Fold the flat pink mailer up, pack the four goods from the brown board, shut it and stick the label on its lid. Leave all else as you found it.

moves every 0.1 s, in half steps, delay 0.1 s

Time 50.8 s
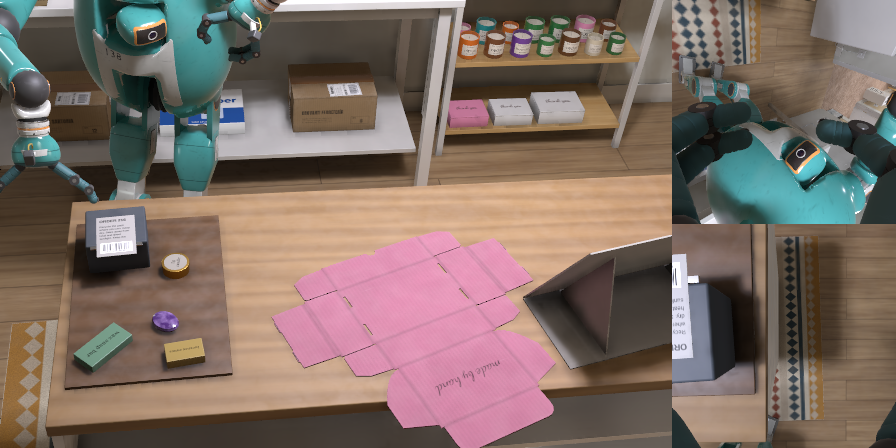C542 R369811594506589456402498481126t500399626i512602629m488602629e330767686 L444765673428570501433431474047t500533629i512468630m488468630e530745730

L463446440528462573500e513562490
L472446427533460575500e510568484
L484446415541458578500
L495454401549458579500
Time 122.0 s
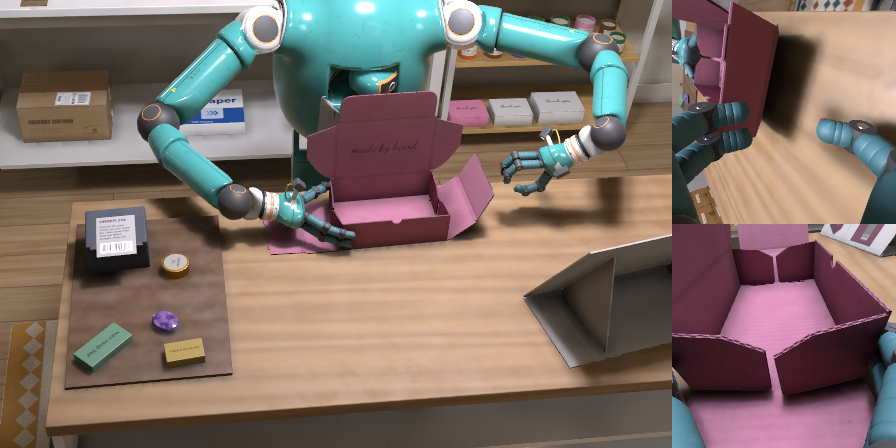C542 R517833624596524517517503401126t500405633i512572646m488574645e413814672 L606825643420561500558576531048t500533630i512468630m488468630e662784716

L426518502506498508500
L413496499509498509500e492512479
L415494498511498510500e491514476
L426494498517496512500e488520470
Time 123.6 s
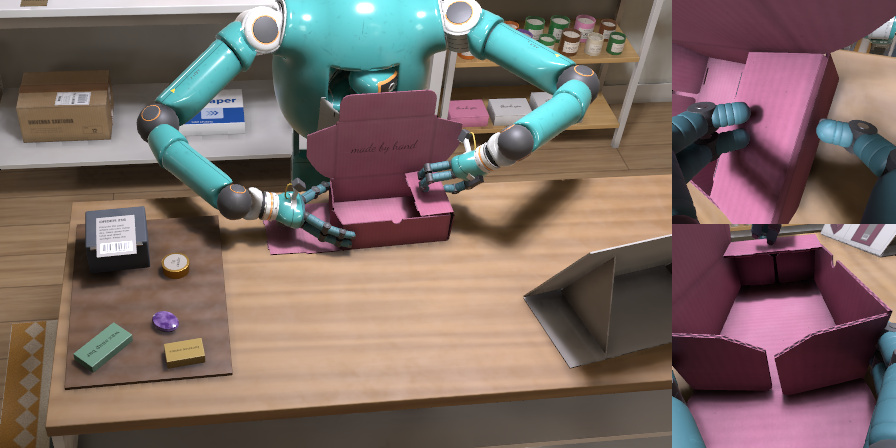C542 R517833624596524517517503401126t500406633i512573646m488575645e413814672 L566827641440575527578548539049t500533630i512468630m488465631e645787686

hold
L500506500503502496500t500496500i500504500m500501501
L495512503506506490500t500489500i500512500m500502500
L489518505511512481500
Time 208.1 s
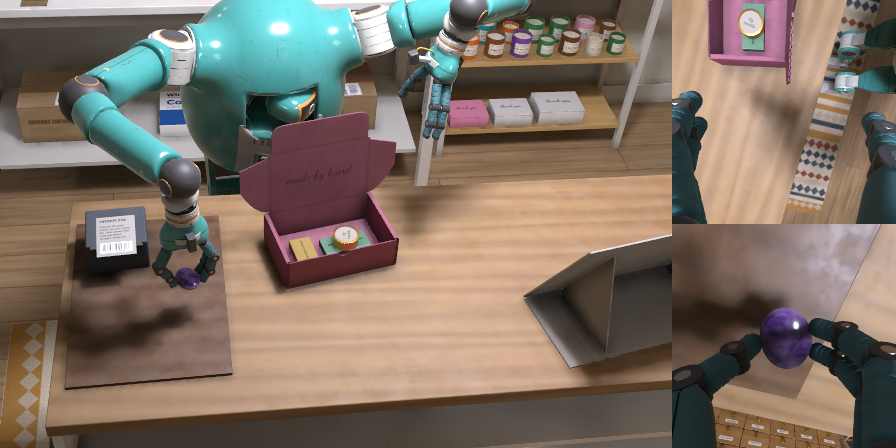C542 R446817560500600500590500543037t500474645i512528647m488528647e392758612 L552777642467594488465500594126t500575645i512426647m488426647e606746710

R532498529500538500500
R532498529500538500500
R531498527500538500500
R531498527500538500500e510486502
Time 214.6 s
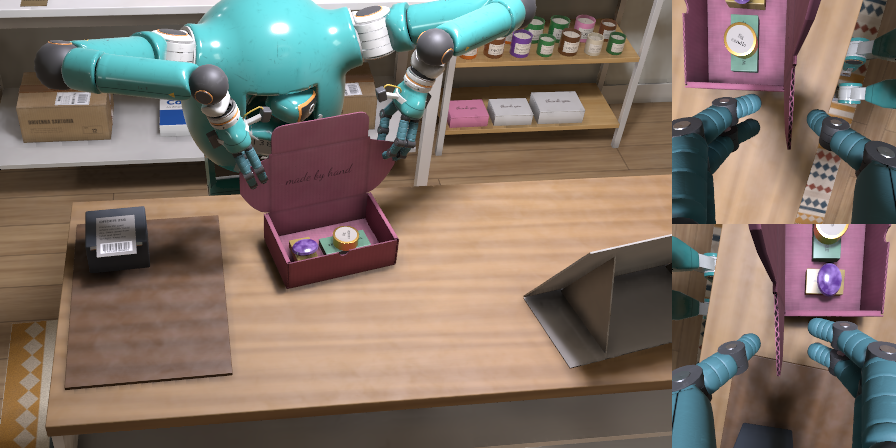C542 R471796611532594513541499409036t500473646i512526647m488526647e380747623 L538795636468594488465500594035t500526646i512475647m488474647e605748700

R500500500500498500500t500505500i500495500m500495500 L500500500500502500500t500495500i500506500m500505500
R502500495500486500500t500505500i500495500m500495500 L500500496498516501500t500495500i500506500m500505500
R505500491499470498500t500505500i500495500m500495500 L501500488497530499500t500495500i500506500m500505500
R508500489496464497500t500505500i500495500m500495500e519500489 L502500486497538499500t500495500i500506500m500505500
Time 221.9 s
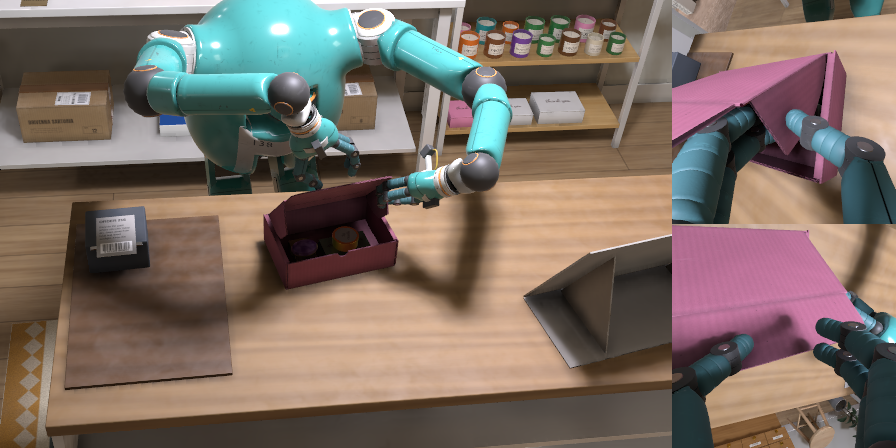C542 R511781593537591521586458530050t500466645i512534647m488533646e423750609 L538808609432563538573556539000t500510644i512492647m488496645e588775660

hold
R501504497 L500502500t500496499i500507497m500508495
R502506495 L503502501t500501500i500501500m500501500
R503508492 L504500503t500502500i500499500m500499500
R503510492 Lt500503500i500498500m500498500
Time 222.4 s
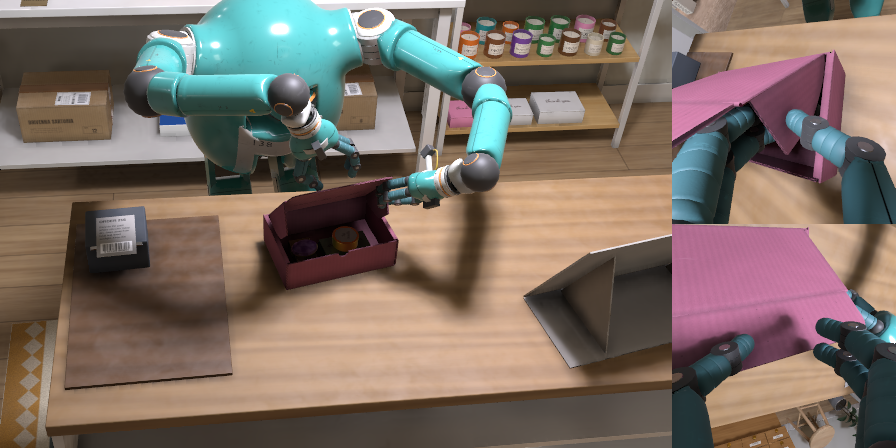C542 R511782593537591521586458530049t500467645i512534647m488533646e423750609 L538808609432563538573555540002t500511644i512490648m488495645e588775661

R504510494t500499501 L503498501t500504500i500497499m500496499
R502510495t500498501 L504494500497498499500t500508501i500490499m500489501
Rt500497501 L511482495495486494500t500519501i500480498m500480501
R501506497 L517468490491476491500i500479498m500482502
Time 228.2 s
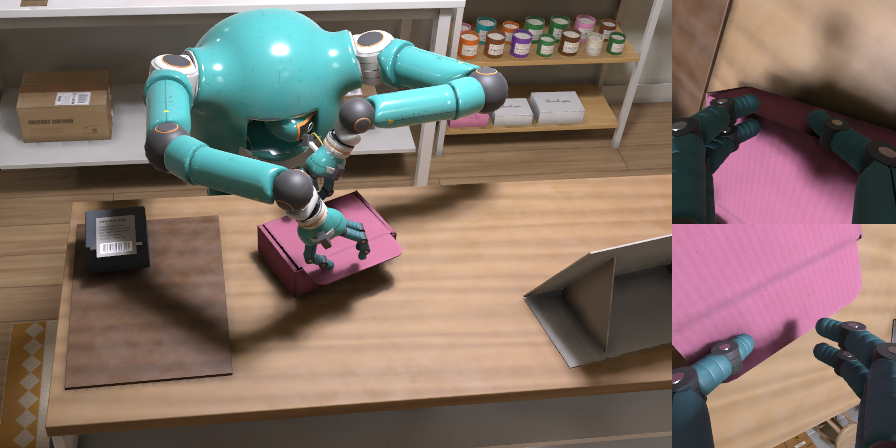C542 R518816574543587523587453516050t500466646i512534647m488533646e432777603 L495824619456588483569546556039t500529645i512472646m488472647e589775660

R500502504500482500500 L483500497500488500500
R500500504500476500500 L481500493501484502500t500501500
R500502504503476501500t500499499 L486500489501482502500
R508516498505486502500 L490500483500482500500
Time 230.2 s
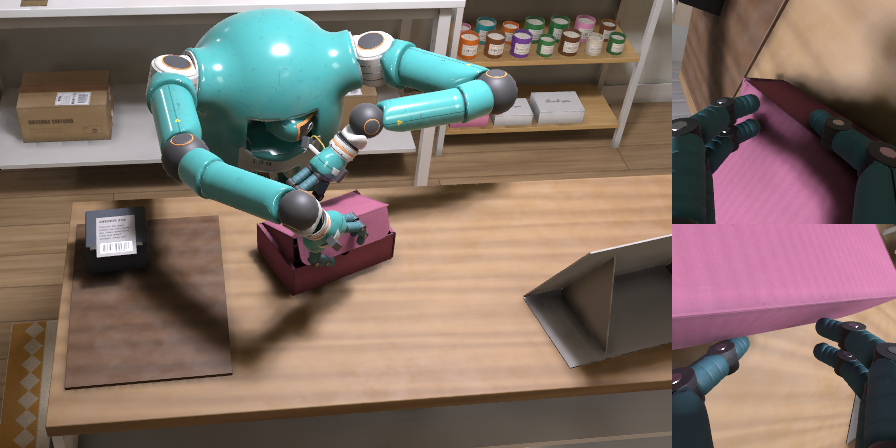C542 R517817584538579548565440547054t500463646i512535646m488533646e438783603 L491822616438569463542570558040t500530646i512472646m488472646e596780667

R495538503498476492500t500502499m500499500 L499500494506500488500
R499550494499484494500t500507499i500493500m500495500 L498502490509500482500
R504550489498490496500t500511498i500488499m500491499 L498502492511500481500
R509530482t500513497i500487498m500491498 L499500494507500486500t500497499
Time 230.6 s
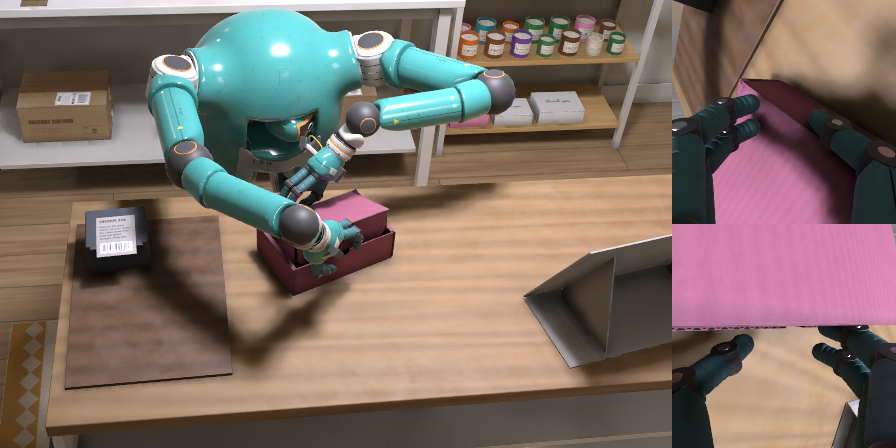C542 R517826583536577552556438554044t500470645i512532646m488529646e442789603 L491823615445577467548561563039t500529646i512472646m488472646e592778663

R514508478t500496500i500501500m500504500 Lt500498499
R517496474t500492502i500505501
R515492480t500491502
R508494489m500504501e570486535
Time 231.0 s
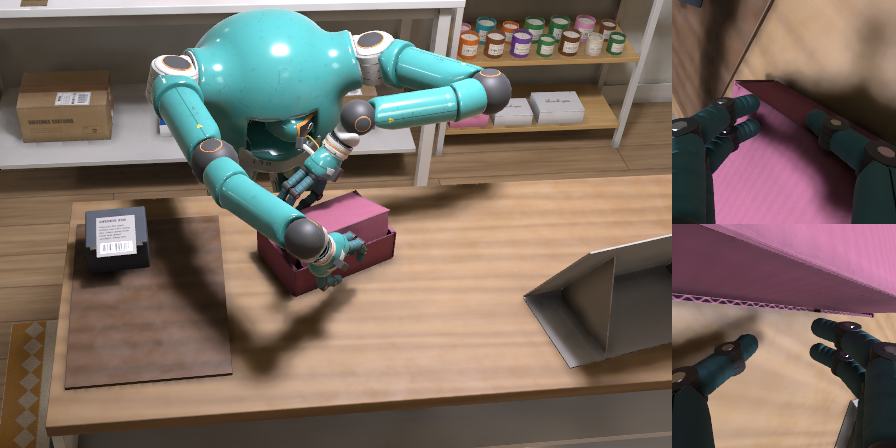C542 R520827578535578552556438555047t500467645i512532647m488531646e457787609 L491823615447578468550560563038t500527645i512472646m488472646e591777662

Ri500501500e533494518 Lt500500499
Lt500501500
hold
Rt500502500i500497500m500497500
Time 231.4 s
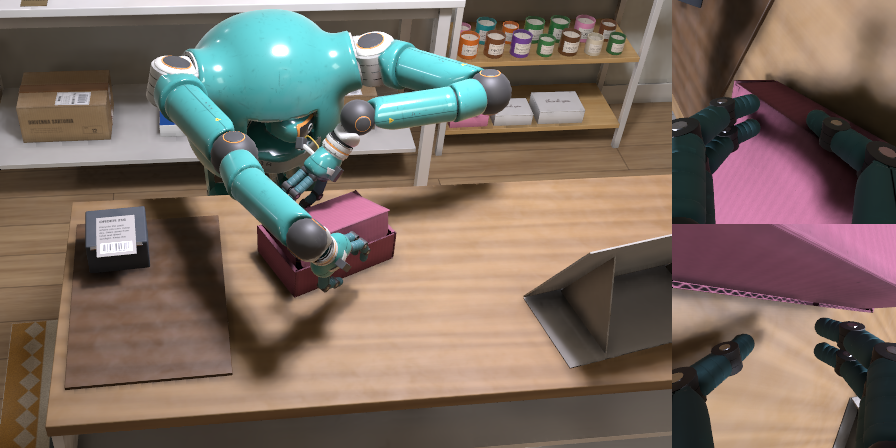C542 R520826577535578552556438555050t500466645i512533647m488533647e461786611 L491823615447578468550560563039t500528645i512472646m488472646e591777662

R495490494497504499500t500505500i500495500m500495500e459496475 L501490502
R487478486495508498500t500501500i500499500m500499500 L501480502501500497500t500501500
R481468483492512497500t500506499i500495499m500496499 L500472500500502496500
R482472484492512497500t500502500i500498500m500498500 L498470501500502496500
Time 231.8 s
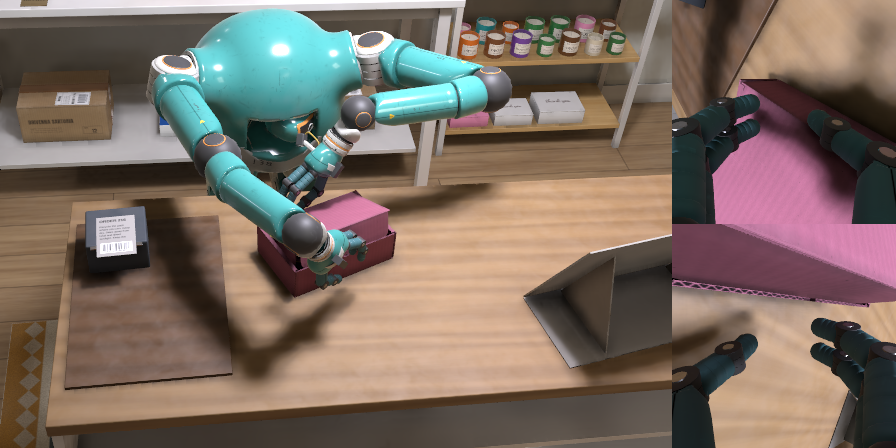C542 R518822575538579547558440554044t500469645i512530647m488530647e449785606 L491819615448579468551559563039t500529645i512472646m488472646e591775662

R482470484492512497500t500508499i500493499m500493499 L501470502501502493500
R467464478494520501500t500499500i500499500m500499500 L507476497501502484500
R443454469497528504500t500499500 L518480487502506472500
R420456463506536508500 L523484483503508465500
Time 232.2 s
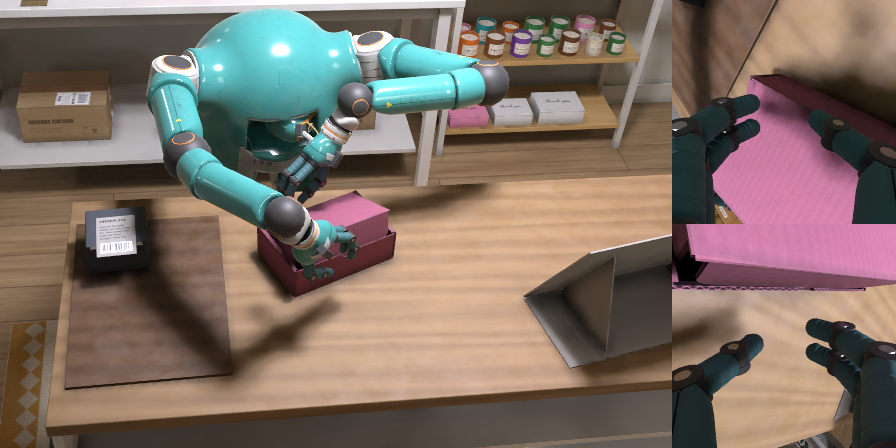C542 R511814570544582537566442548037t500472645i512526646m488527646e435781602 L493814614457585470559552562040t500529645i512472646m488472646e587769660

R408468464515540513500 L526484481502508463500e458458482
R404478466520540515500i500501500 L526486481502506463500
R400478468521540516500e445480500 L526486481502506463500
R402484489523540520500e429484505 L531488476504508463500
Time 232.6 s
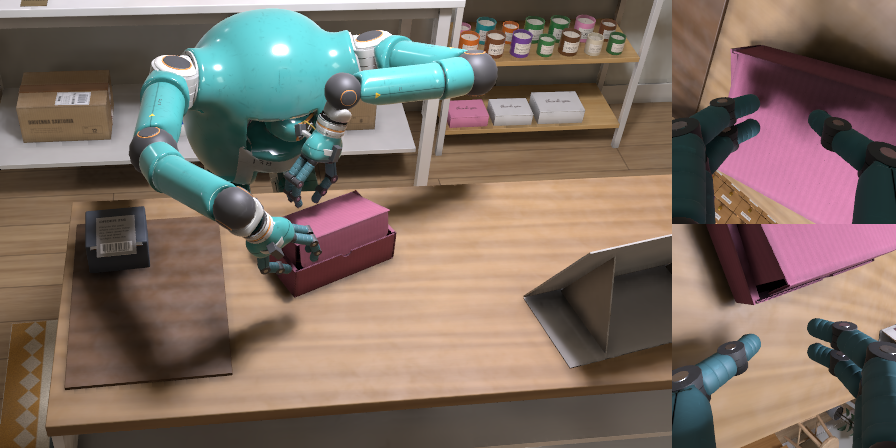C542 R493809563546582535580445523038t500472645i512527646m488527646e424779602 L499811611477594473572535560040t500529645i512472646m488472646e581763657

R406490521524540522500e407488509 L538488469504508463500e475480490
R407498542525538524500e395492517 L547490460507508463500e461482483
R407500551525536526500e400490523 L555494452510508464500
R408500553525536526500 L546504453509508473500
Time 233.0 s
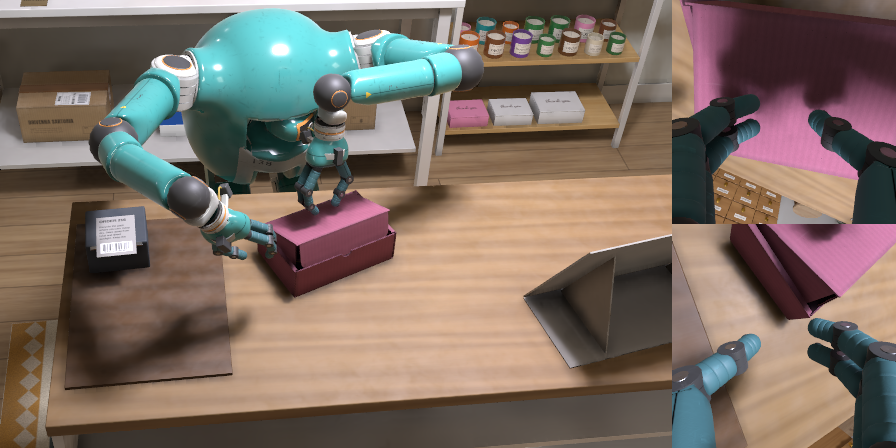C542 R470807569542583536591461485039t500472645i512527646m488527646e400776605 L510808602504598480583508555040t500529645i512472646m488472646e571757653

R410500552525536526500 L537522460508506485500
R411502556526536523500 L524538471513502498500
R415502558524534522500 L516546479520500508500
R424504569520528519500 L512552483525500515500
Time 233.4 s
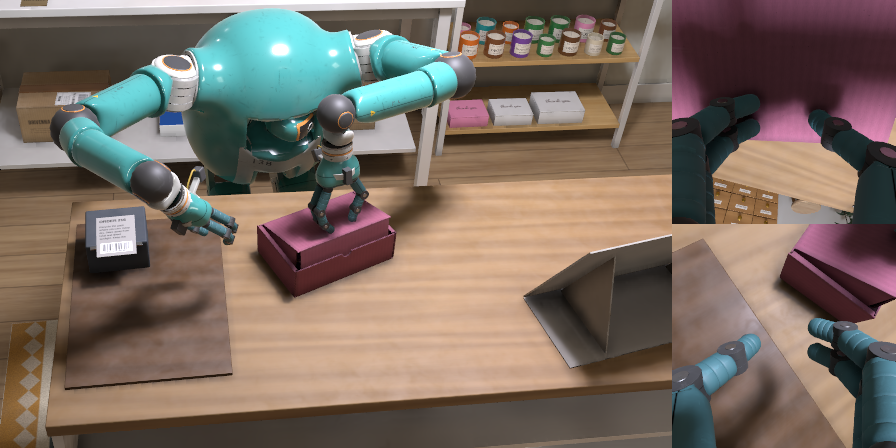C542 R451808581538583541588482456039t500472645i512527646m488528646e381774614 L516815596506599490585500553040t500529645i512472646m488472646e569763649

R437506581517520516500e427488555 L509554487525500515500
R445510588513516514500e428486563 L505538491517500512500
R448510591512516512500 L501516497
R446510592514516511500 L500498500
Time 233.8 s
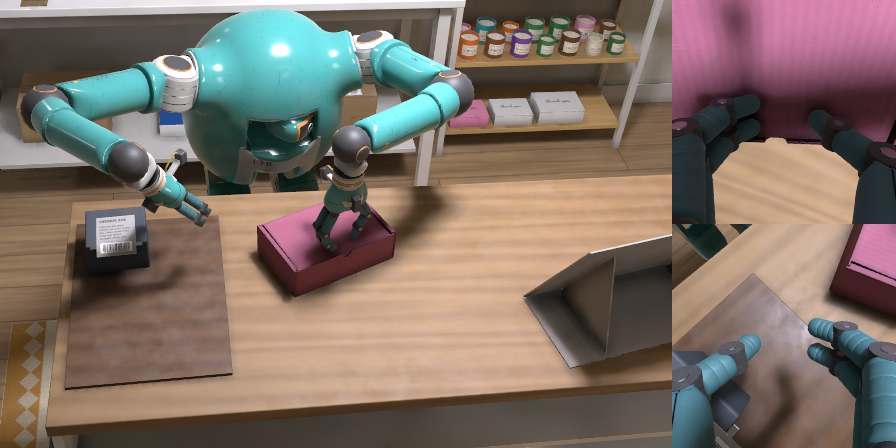C542 R438809600535583544581496442039t500472645i512527646m488528646e365772627 L517822594498600503585500553040t500529645i512472646m488472646e569769647

R446510590514516511500 L500488500i500501500m500501500
R447510589512518512500 L500484500t500496500i500503500m500504500
R448510591512518512500 Lt500500501i500500501m500500501
R446510592512516512500 Li500499500m500499500
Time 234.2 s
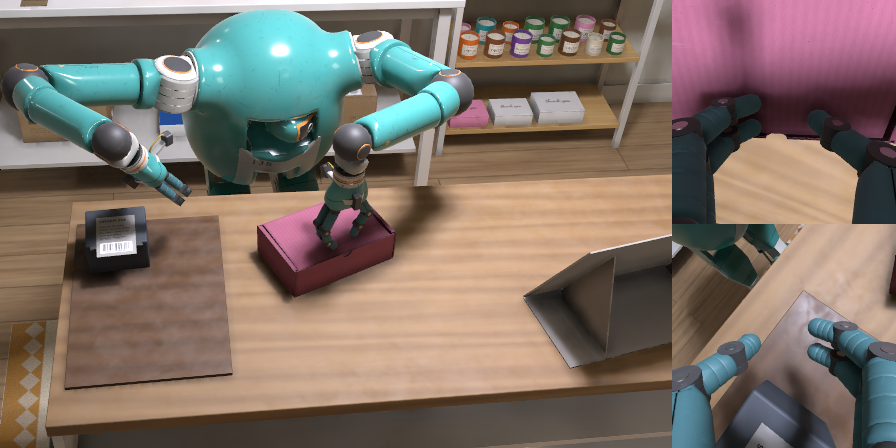C542 R428811617534582546574507433039t500472645i512527646m488528646e355771640 L517820594498600503585500553037t500527645i512474646m488474646e569768647

R446510590512516512500 Lt500502500
R461508563509512509500 Li500499500
R484502527
R499500503
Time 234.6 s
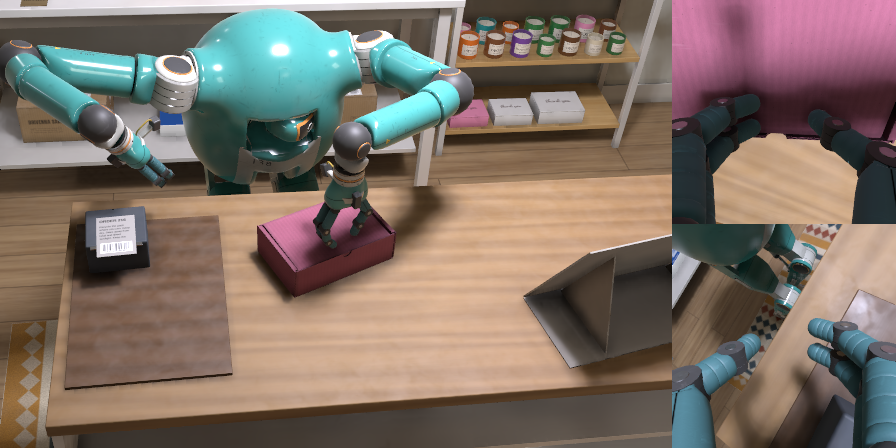C542 R418813633533581548566517427039t500472645i512527646m488528646e347770659 L517820594498600502585500553040t500529645i512472647m488472646e569768647

L499500498
hold
hold
hold
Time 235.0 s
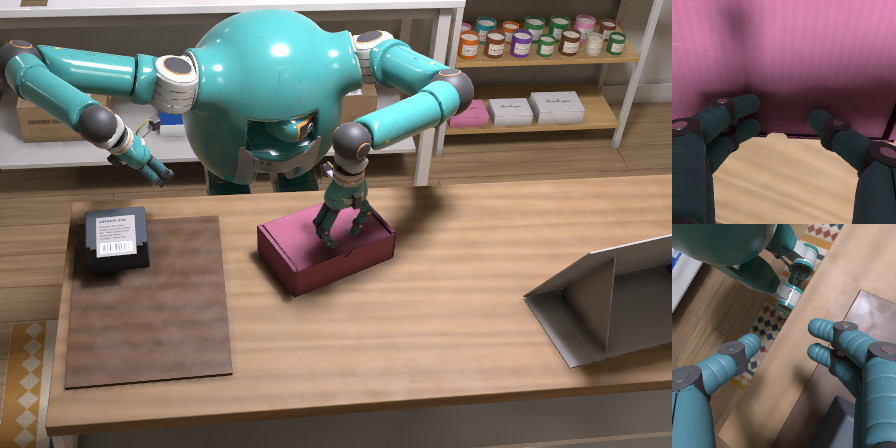C542 R418813633533581549566517427039t500472645i512528646m488528646e347770659 L516820594498600502585500553040t500529645i512472647m488472646e568768647

R498500501 L500500500
hold
hold
hold
R500498500 L500496500
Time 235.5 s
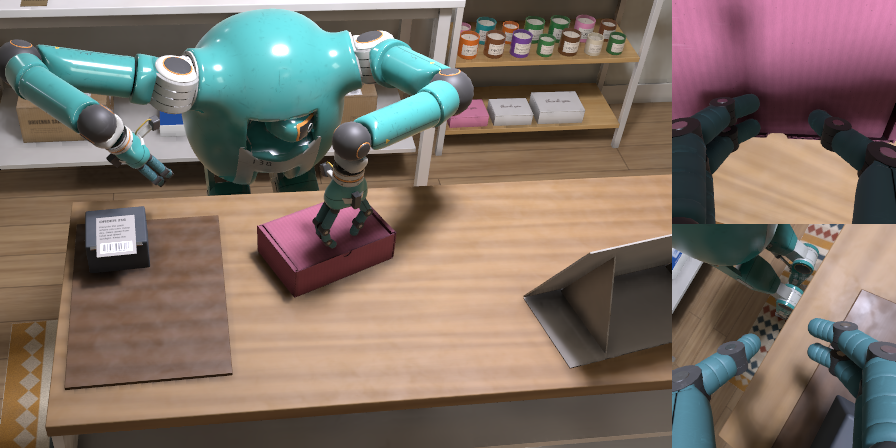C542 R418813633533581549566517427039t500472645i512528646m488528646e347770659 L516820594498600502585500553040t500529645i512472647m488472646e568768647

R500486500e502480504 L500482500e499512494
R500466500499500498500e503452507 L500462500499500498500e498520492
R500452500497500499500e504434509 L500448500497498499500e492510493
R501444502e503432507 L500442500e488498497
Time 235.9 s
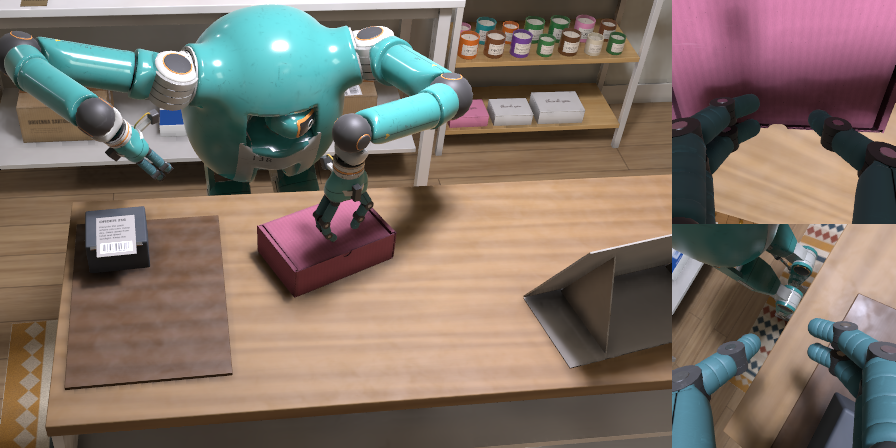C542 R418806633534581548566516427039t500472645i512528646m488528646e348761660 L516812594499600501585500553040t500529645i512472647m488472646e568770646

R500446500e504436505 L501446502e484490499
R500454500e504444503 L500456500e483488501
R500464500e502454499 L500468500e481492502
R499478498503500501500e499462494 L500484500502500499500e480498505
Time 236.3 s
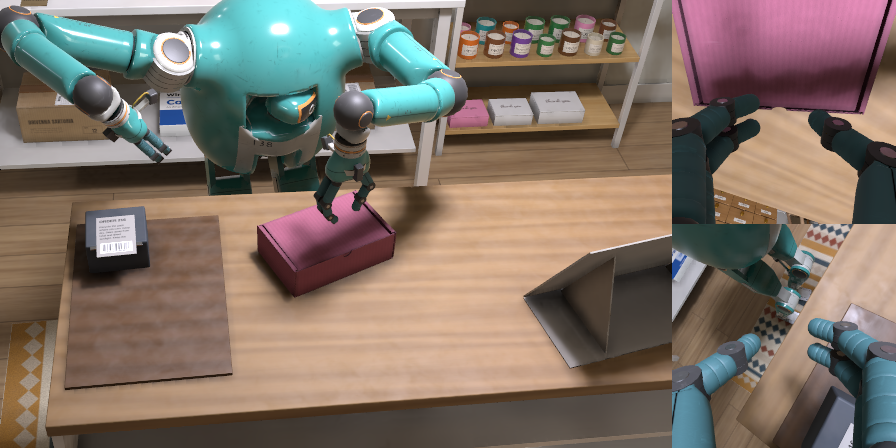C542 R418796633533581548566516427039t500472645i512527646m488528646e348749661 L516801594499600501585501553040t500529645i512472647m488472646e564768646

R501496497e500478491 L499502498503500501500e484514503
L501510497e491516500
hold
hold
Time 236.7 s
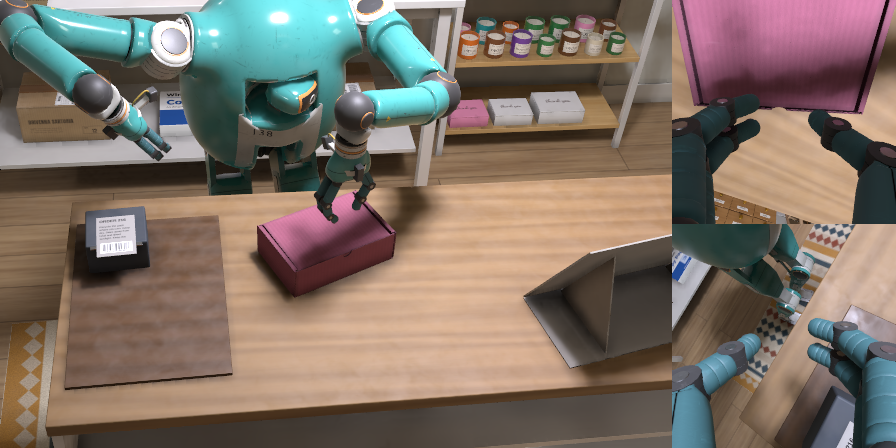C542 R418796633533581549566517427039t500472645i512528646m488528646e348746660 L517802594498600503585500553040t500529645i512472647m488472646e562770647

hold
L459494497494506512500t500504500i500496500m500496500e497484499
L419492492490510525500e492476497
L402490489488512530500e484488494
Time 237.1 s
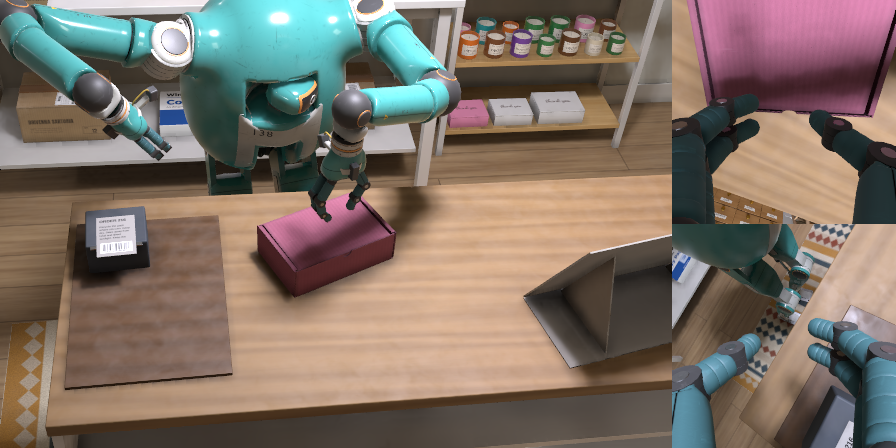C542 R418796633533581549566517427039t500472645i512528646m488528646e348747660 L508802593490599499586509550045t500532645i512470647m488470646e561768646

L402492489488512530500e478508491
L402492489486512531500e475518490
L404492488486510531500
L404490488486510531500
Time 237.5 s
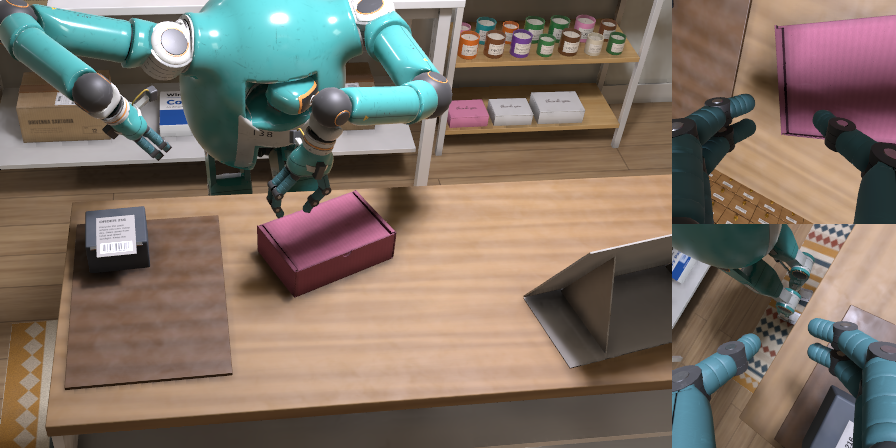C542 R418795633533581549566517427039t500472645i512528646m488528646e348746660 L486800591468594492585533541047t500533645i512468647m488468646e556770644

L404496490488512530500e464538489
L404498488488512530500
L404504488488510530500
L404506488486510531500
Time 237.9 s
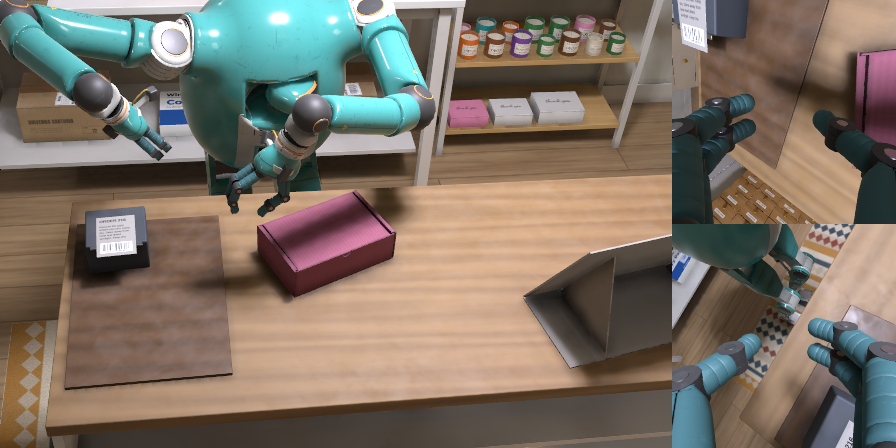C542 R418796633533581549566517427039t500472645i512528646m488528646e348746660 L465799588447584488579554530047t500533645i512468647m488468646e547778642

L405506487486512531500
L404506488486512531500
L404508488488510530500
L404508488488510530500
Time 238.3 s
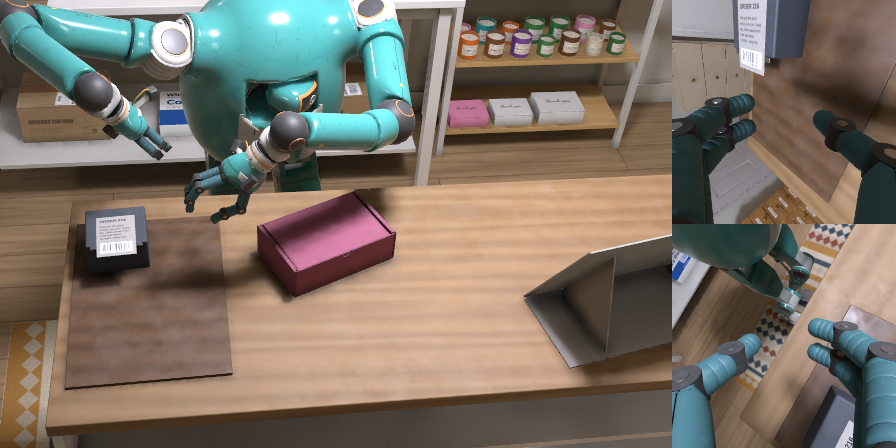C542 R418796633533581549566517427039t500472645i512527646m488528646e348746660 L444801586429569486566573518047t500533645i512468647m488468646e537786642

L410506488487510528500
L444504494491506518500
L481502498
R500500500
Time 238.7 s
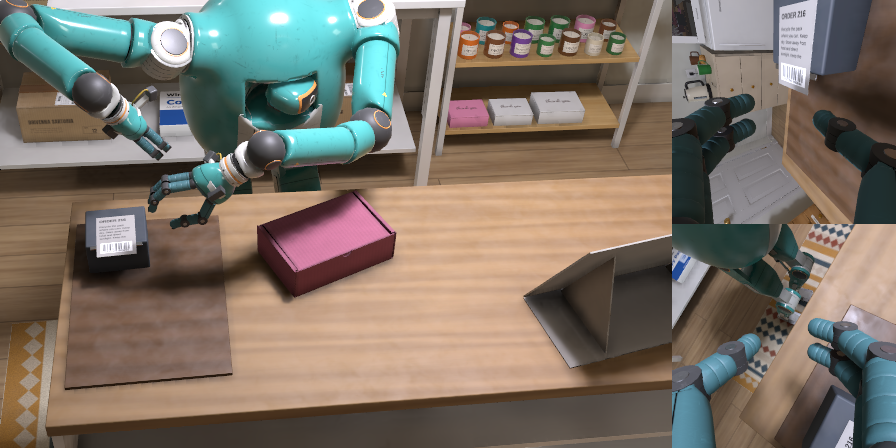C542 R418796633533581549566517427039t500472645i512528646m488528646e348746660 L431802584420558486557582510047t500533645i512468647m488468646e529791642

hold
L500500500
hold
L496516495499500507500t500495500i500505500m500505500
L487544486497500521500
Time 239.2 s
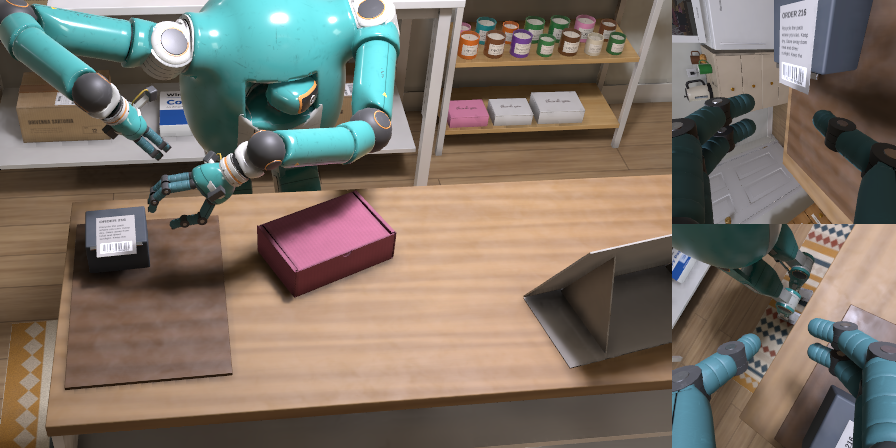C542 R418796633533581549566517427039t500472645i512528646m488528646e348746660 L431802584419557485556582510047t500533645i512468647m488468646e529792643

L480566481495500531500i500505500e490574520
L476572478492500535500t500496500i500505500m500505500e479576526
L475566481494500534500t500496500i500505500m500505500
L473556486494500529500t500496500i500505500m500505500
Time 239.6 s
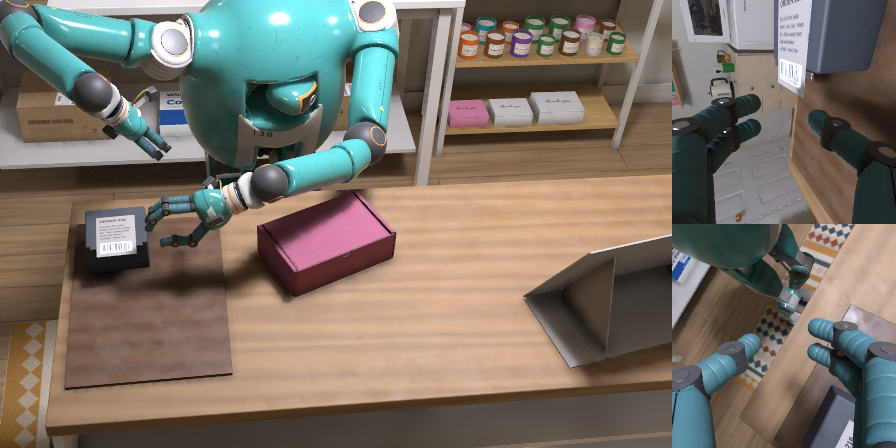C542 R418796633533581549566517427039t500472645i512527646m488528646e348746660 L426815580409537484537593506036t500527645i512474647m488474646e524807648

L469540495497500521500t500496500i500505500m500505500
L464522504497500512500t500496500i500505500m500505500
L460508510499498507500t500496500i500505500m500505500
L461502512498498505500t500496500i500505500m500505500
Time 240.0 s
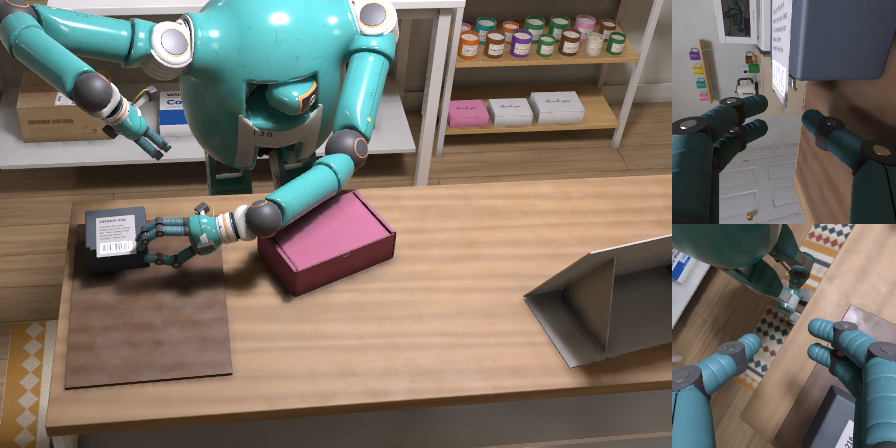C542 R418796633533581549566517427039t500472645i512527646m488528646e348746660 L420821579404524484524597504026t500523645i512480647m488479646e517811651

L469502510t500496500i500505500m500505500
Lt500496500i500505500m500505500
L496500500500500500500t500496500i500505500m500505500
Lt500496500i500505500m500505500
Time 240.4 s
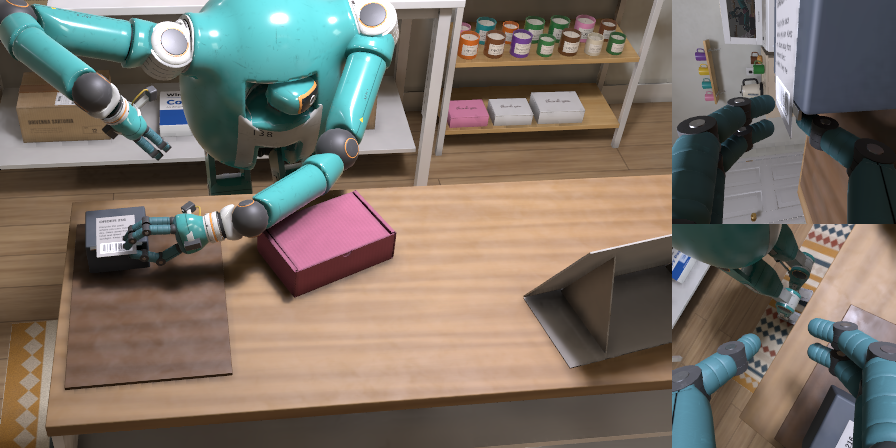C542 R418796633533581549566517427039t500472645i512527646m488528646e348746660 L414822581404521483521598503016t500518645i512485647m488485646e513812652

Lt500496500i500505500m500505500
Lt500496500i500505500m500505500
Lt500496500i500505500m500505500
Lt500496500i500505500m500505500
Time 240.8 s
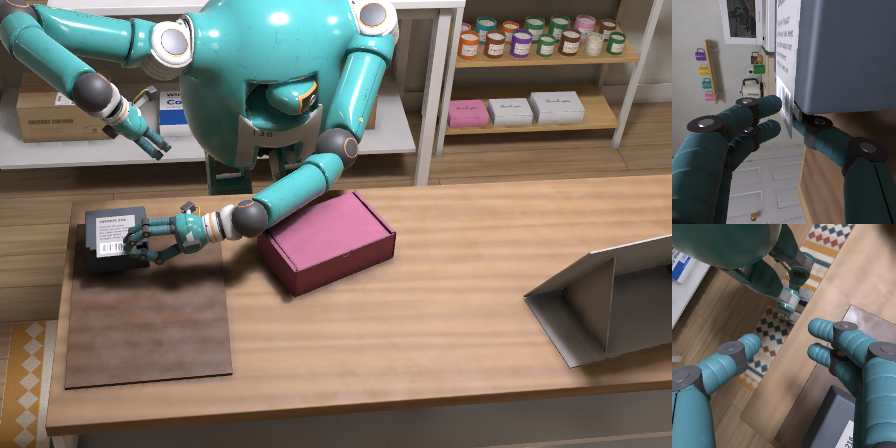C542 R418796633533581549566517427039t500472645i512527646m488528646e348746660 L414822581404521483521598503004t500513645i512491647m488491647e512812652

Lt500496500
Lt500496500
Lt500495500i500501499m500501500
Lt500498499i500504498m500503499
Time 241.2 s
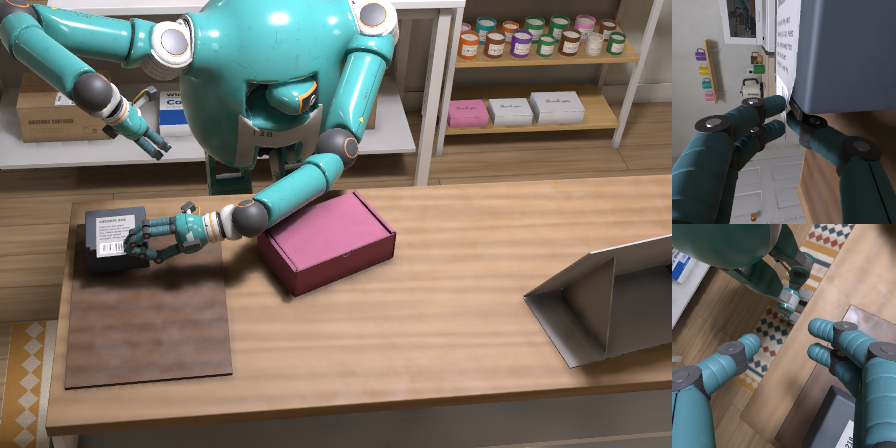C542 R418796633533581549566517427039t500472645i512528646m488528646e348746660 L414822581404521483521598503000t500510646i512494648m488494647e513812652

Lt500492496i500509496m500508496
Lt500487493i500514494m500513494
Lt500485492i500514494m500513494
Lt500485492
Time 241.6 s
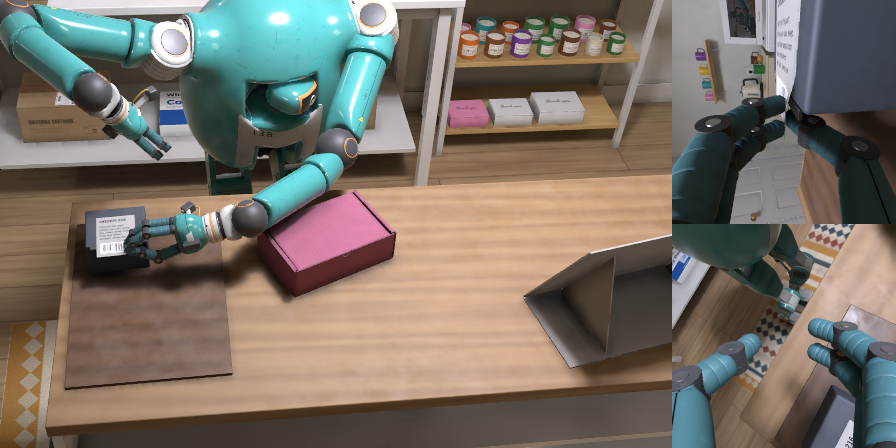C542 R418796633533581549566517427039t500472645i512527646m488528646e348746660 L414822581404521483521598503000t500509645i512495647m488496646e512812652

Li500513494
L502496495
L506488484496500500500
L508472474490500498500
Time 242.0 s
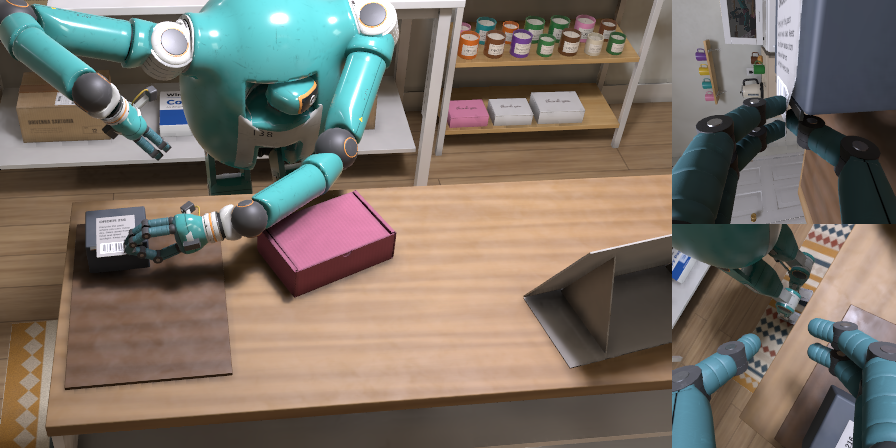C542 R418796633533581549566517427039t500472645i512528646m488528646e348746660 L413821581404521484521598503000t500508645i512496647m488496646e512810652

L510458471483500497500
L503444479478500495500
L504436480475498494500
L502422490471498494500
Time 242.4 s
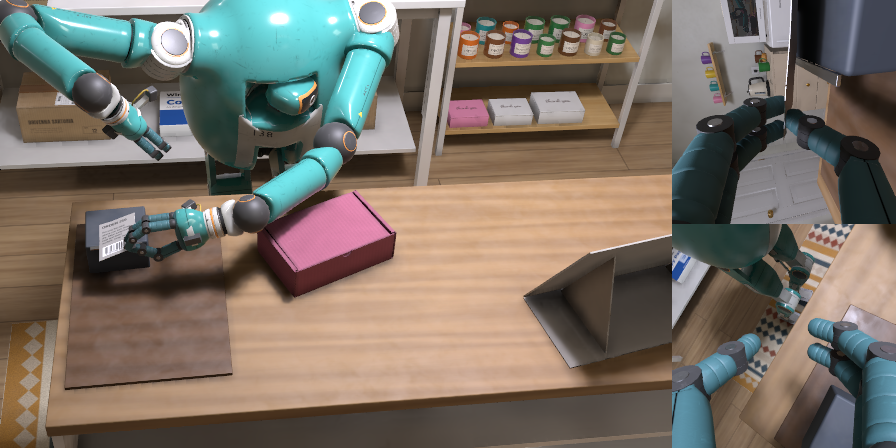C542 R418796633533581549566517427039t500472645i512527646m488528646e348746660 L415811575404521481524597490000t500508645i512496647m488496646e512804649

L500408504468500493500
L517416516471498494500e550488485
L550446521480496496500e578510492
L581476521490494498500e595528499
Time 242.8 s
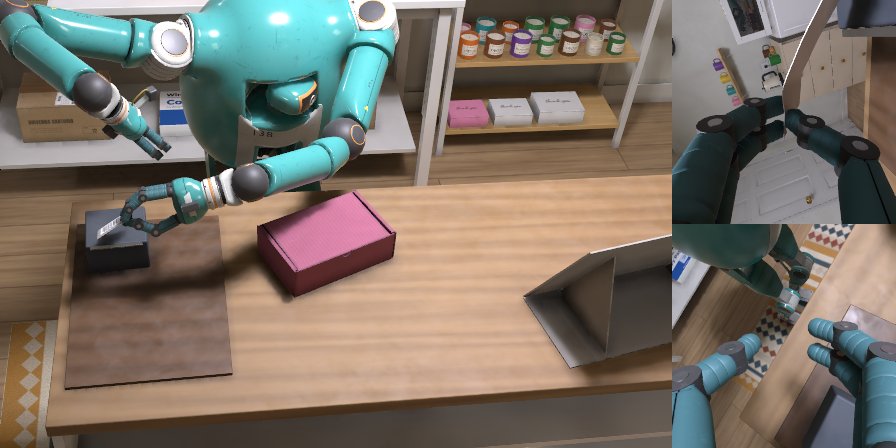C542 R418796633533581549566517427039t500472645i512528646m488528646e348746660 L418794576406521475529591470000t500508645i512496647m488496646e522802646

L596490521493492499500
L602494522495492498500
L602496522496492500500
L602496522496492500500
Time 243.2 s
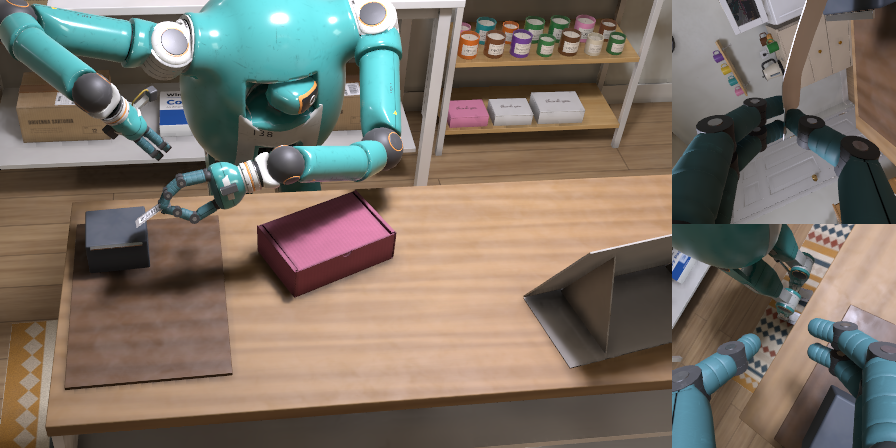C542 R418796633533581549566517427039t500472645i512528646m488528646e348746660 L436792580408521468532589468000t500508645i512496647m488496646e539807648

L601496521495492498500
L603496520495492498500
L603496520495490498500
R522500490495500504500 L601498521495490498500
